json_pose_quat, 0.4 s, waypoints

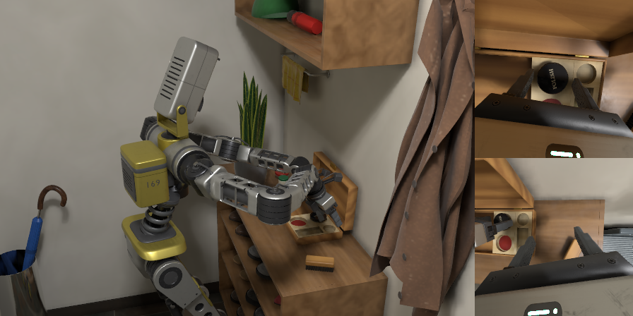R 450 -334 161, 50 0 -86, 0 -100 0, 77. L 546 -144 55, 35 -15 -93, -38 -93 0, 75. Base. Camera -513 -1515 1054, 42 81 -41, 88 -47 -1
{"right": {"position": [0.450, -0.334, 0.161], "rotation": [0.002, -0.965, 0.000, -0.261], "gripper": 0.077}, "left": {"position": [0.546, -0.144, 0.055], "rotation": [0.038, 0.963, -0.189, 0.189], "gripper": 0.075}, "base": [0.000, 0.000, 0.000]}

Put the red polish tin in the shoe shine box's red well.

{"right": {"position": [0.449, -0.334, 0.161]}, "left": {"position": [0.518, -0.100, 0.104], "rotation": [0.056, 0.948, -0.235, 0.209]}}
